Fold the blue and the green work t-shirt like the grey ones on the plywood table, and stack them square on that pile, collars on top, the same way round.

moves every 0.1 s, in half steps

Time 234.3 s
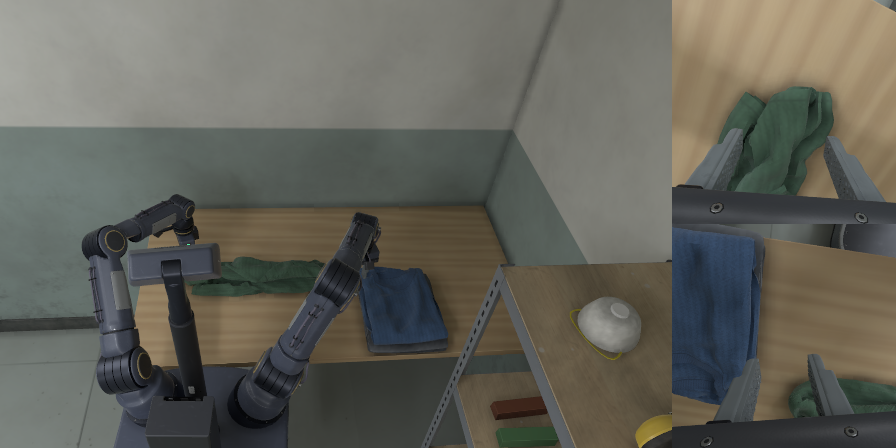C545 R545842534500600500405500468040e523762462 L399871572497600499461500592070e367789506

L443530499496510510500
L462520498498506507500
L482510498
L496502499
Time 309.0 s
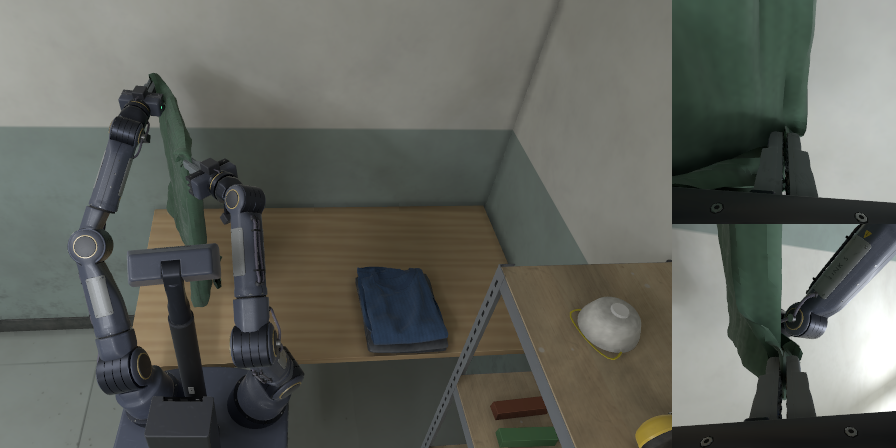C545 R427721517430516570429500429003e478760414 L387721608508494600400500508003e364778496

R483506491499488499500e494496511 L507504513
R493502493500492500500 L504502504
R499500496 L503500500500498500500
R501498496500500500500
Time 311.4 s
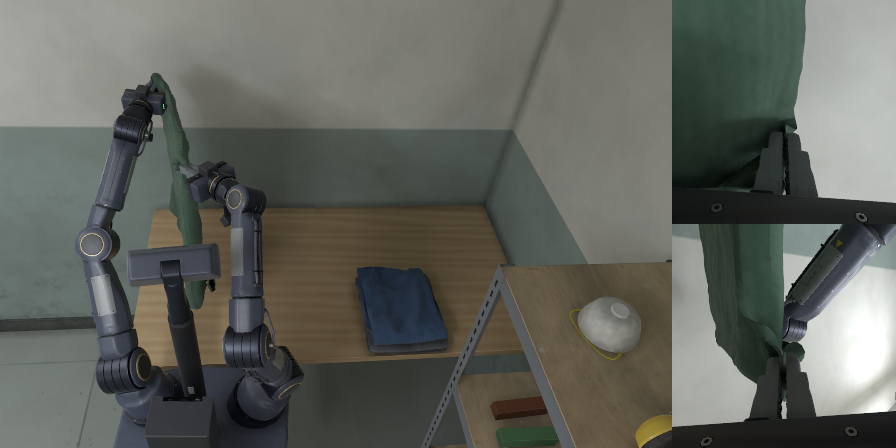C545 R426723514427517566433500426004e475760413 L387723612506495600400500506003e368779498

R506502486e487506493 L499502504
R504502487e487506493 L499500504
R504502487e486506494 L499502504
R504502487e487506493 L497502506499500499500
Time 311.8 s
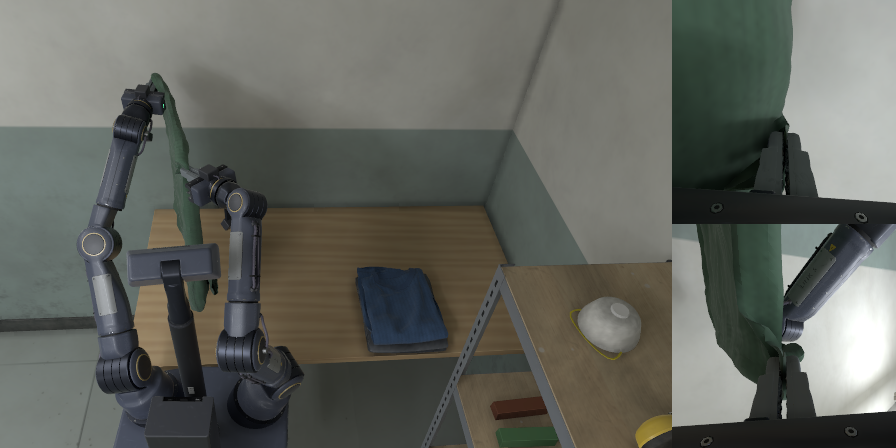C545 R427724512427517566433500426004e472762411 L386724613507495600400500507003e368780499

R504502487e489506494 L497502506
R507504487500498500500e487506496 L500502506
R501498499500500500500e501498501 L501498496
hold
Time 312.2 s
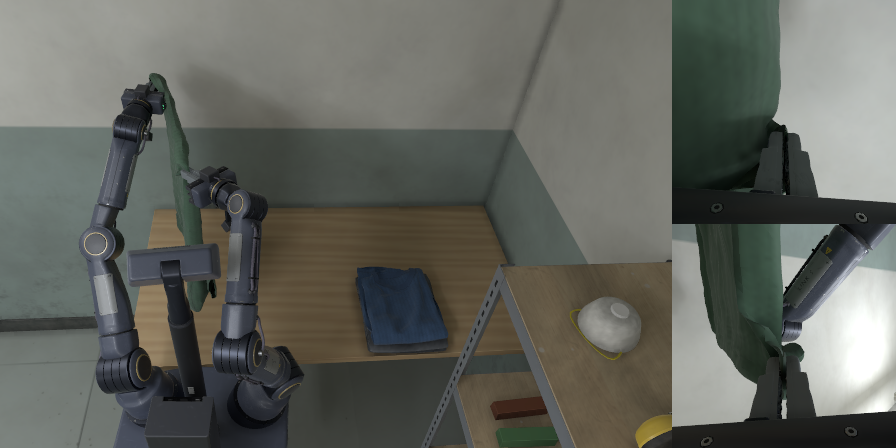C545 R427724512427518566432500426004e470762411 L386724614507495600400500507003e369780500

hold
hold
R503498494
hold
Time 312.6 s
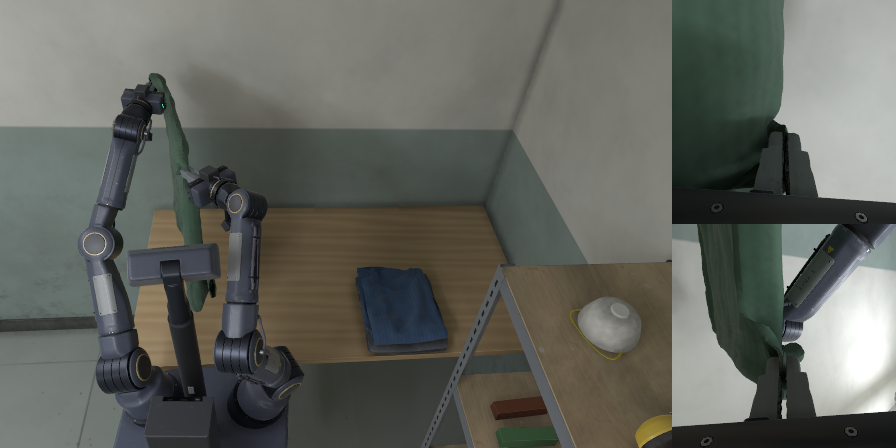C545 R427724512427518567432500426004e471762411 L386724613507495600400500507003e369780499

hold
hold
hold
hold
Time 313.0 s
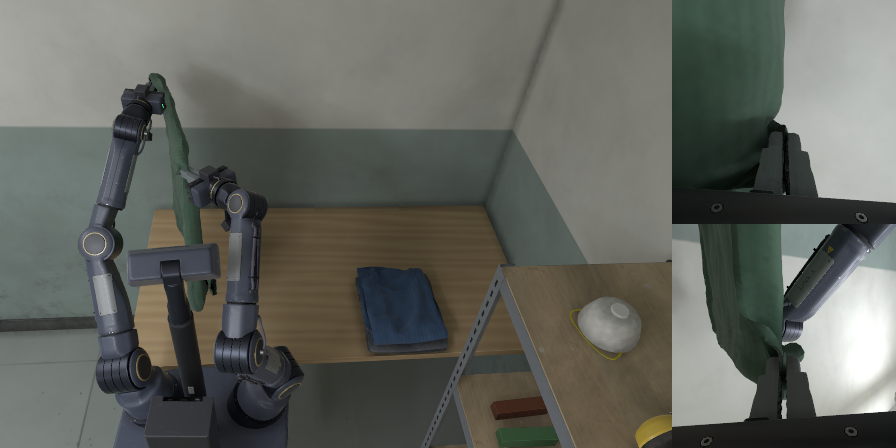C545 R427724512427518567432500426004e471762411 L386724613507495600400500507003e369780499

hold
hold
hold
hold
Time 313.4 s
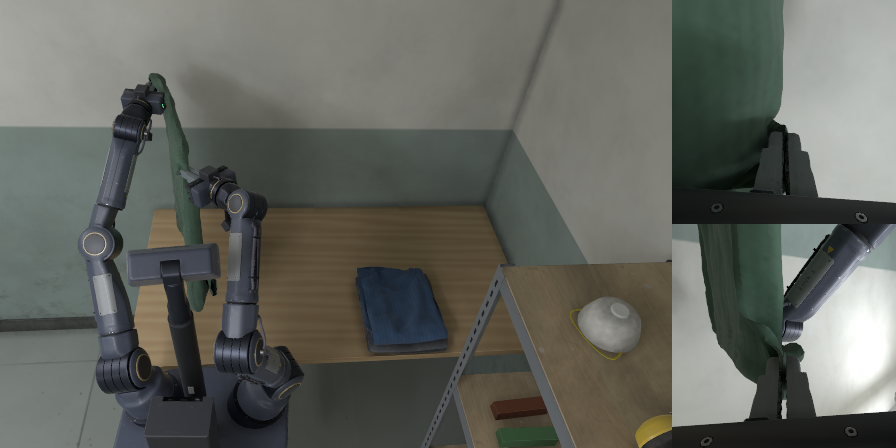C545 R427724512427518567432500426004e471762411 L386724613507495600400500507003e369780499

hold
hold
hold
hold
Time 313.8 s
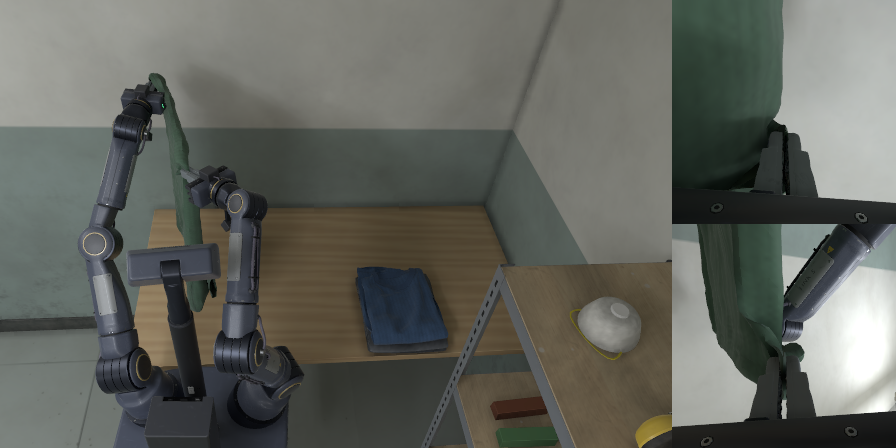C545 R427724512427518567432500426004e471762411 L386724613507495600400500507003e369780499

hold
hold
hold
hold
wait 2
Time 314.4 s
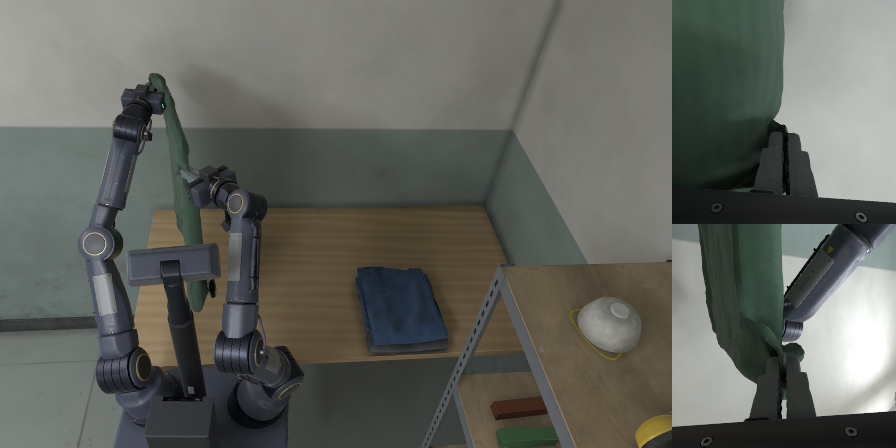C545 R427724512427518567432500426004e471762411 L386724613507495600400500507003e369780499

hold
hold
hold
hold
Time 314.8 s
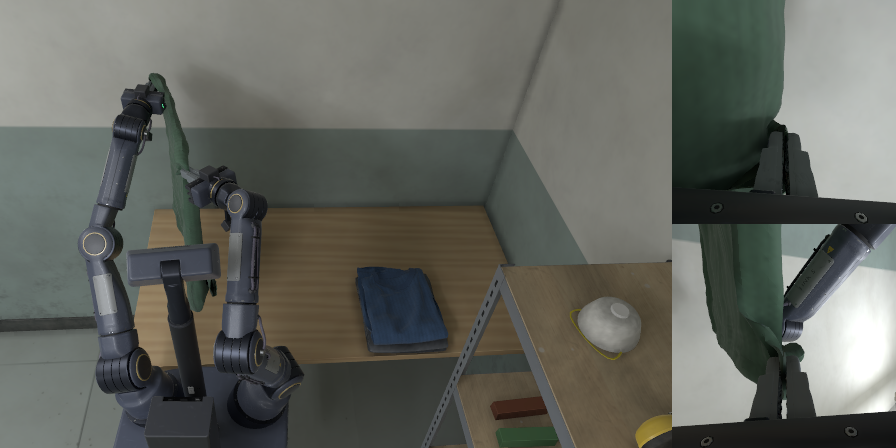C545 R427724512427518567432500426004e471762411 L386724613507495600400500507003e369780499

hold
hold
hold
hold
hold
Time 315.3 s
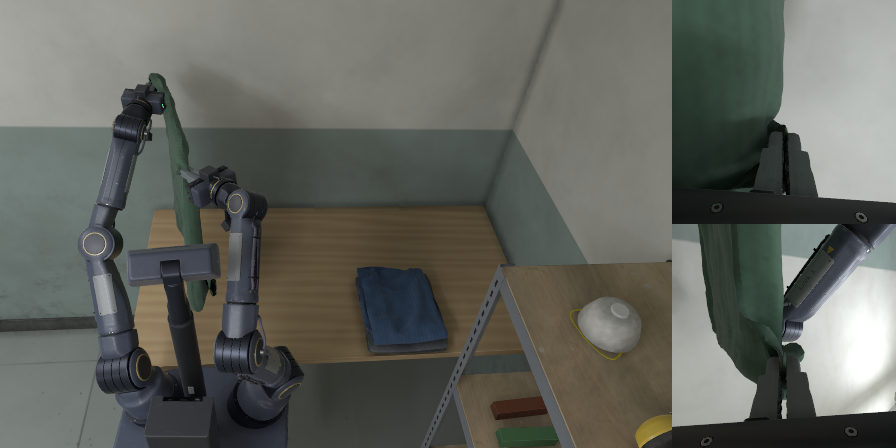C545 R427724512427518567432500426004e471762411 L386724613507495600400500507003e369780499

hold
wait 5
R501498496501498501500
B499504499
B498512496
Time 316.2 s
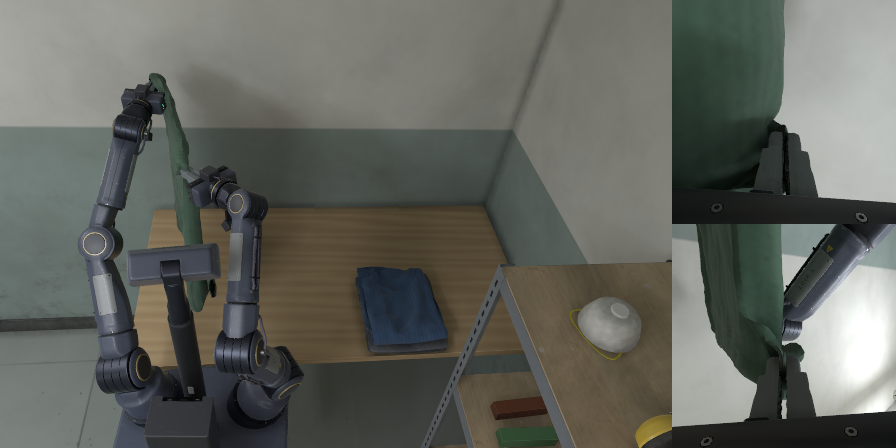C545 R427724512427517566433499426004e471762411 L386724613507495600400500507003e368780499

B496522492
B495532489
B494541486
B492548483
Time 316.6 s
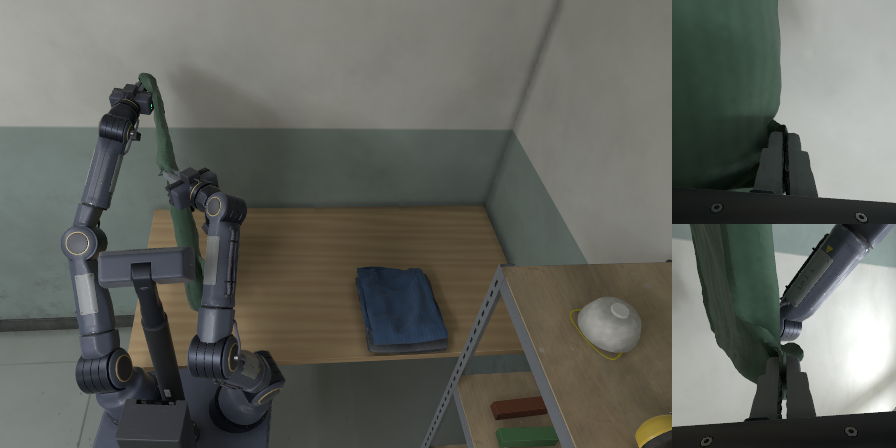C545 R415724509429517569430500428004e457762407 L378724612511495599401500511003e358780499

B491555480
B491560479
B490566478
B489569477
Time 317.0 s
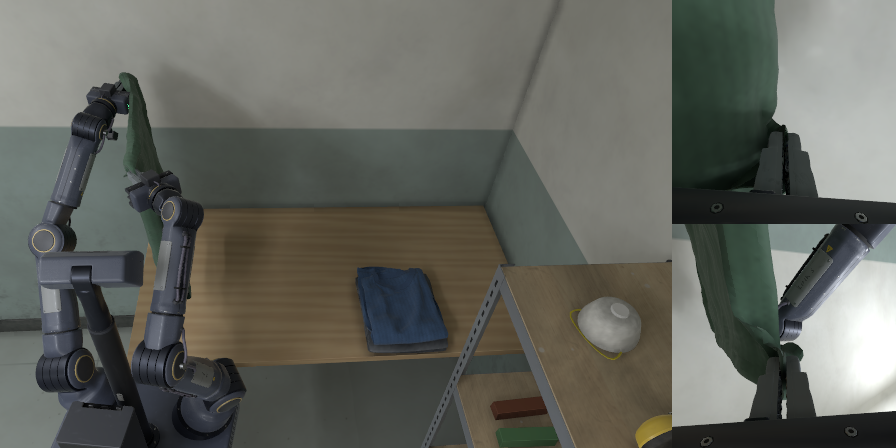C545 R393724506434517573426500433004e431762402 L363724611517495598401500517003e337780499

B490568476
B490569475
B490566477
B490562479
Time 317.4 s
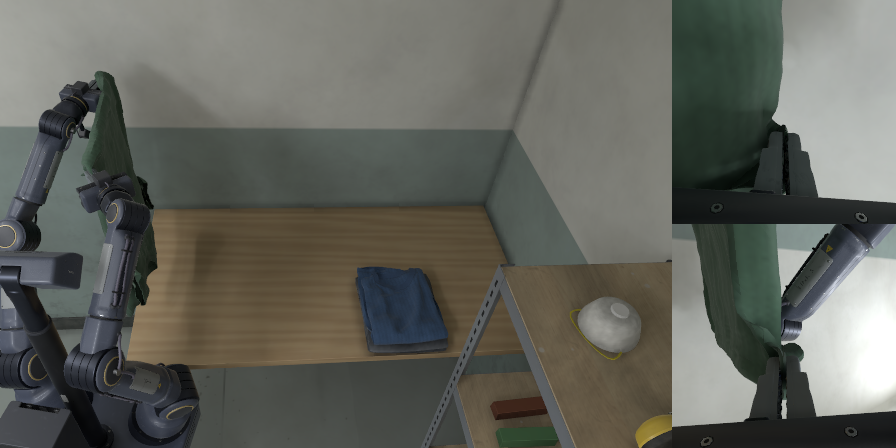C545 R370724504439517578421500438004e400762398 L347724612524495597403500524003e314780502

B491558480
B492550482
B493543485
B494534488
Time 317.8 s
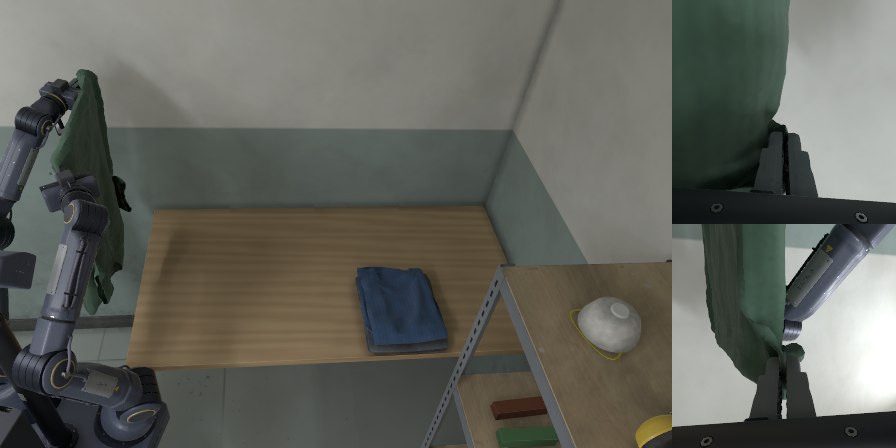C545 R353724504443517581418500442004e377762396 L336724612528495596404500528003e296780504

B496525491
B498515495
hold
hold
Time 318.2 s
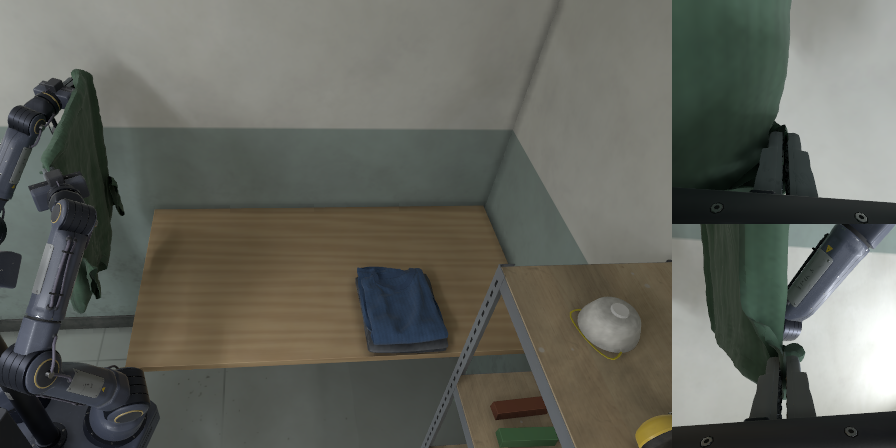C545 R349724504444517581418500443004e369762396 L333724613530495595405500530003e290780505

hold
hold
hold
hold
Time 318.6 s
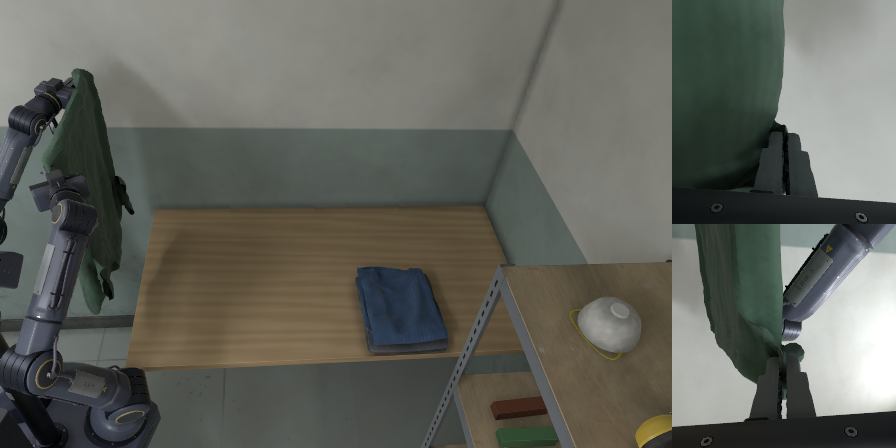C545 R349724504444517581418500443004e369762396 L333724612530495595404500530003e290780505

hold
L501498496
hold
L500498497
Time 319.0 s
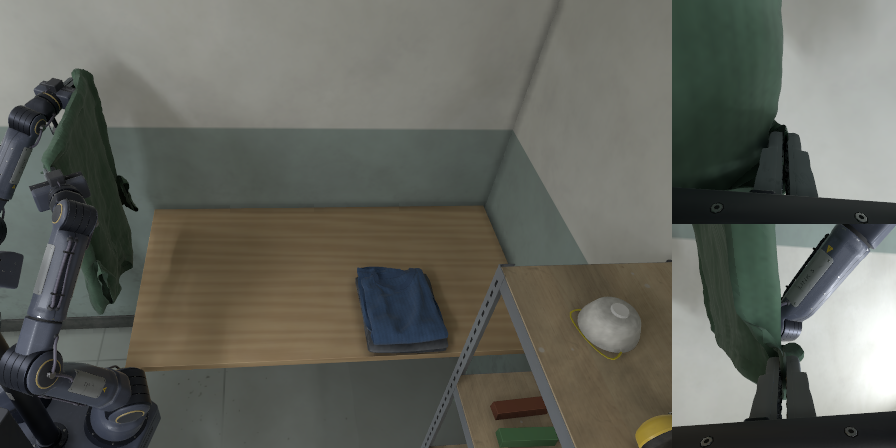C545 R349724504444517581418500443004e369762396 L333724612530495595404500530003e290780505

hold
hold
hold
hold
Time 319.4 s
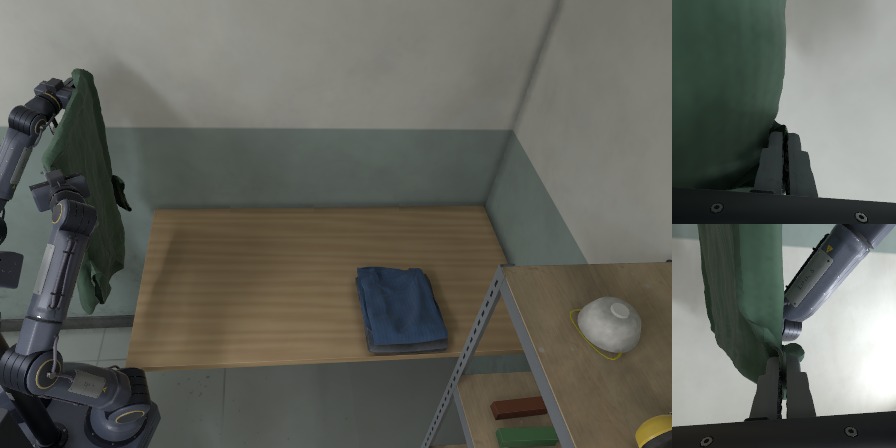C545 R349724504444517581418500443004e369762396 L333724612530495595404500530003e290780505

hold
hold
hold
hold
